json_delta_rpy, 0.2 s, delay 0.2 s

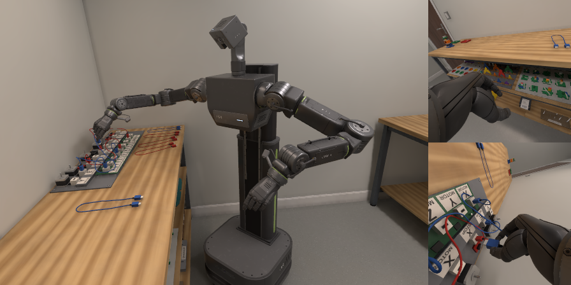R 493 -540 135, 44 -38 -82, 74 66 9, 6, tips 13 26 104, 14 52 105, 6 38 53, -9 35 47, -18 35 42. L 425 298 50, -1 -48 -88, -100 0 1, 17, tips 12 -19 104, 13 -60 105, 5 -36 62, -8 -34 56, -18 -33 50. Base. Camera 993 679 526, -69 -63 -36, -65 76 -6

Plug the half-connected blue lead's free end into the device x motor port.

{"right": {"position": {"x": 1.6, "y": -6.8, "z": -21.1}, "rotation": {"roll": -1.1, "pitch": -0.3, "yaw": 0.0}, "grip": 0.00}}
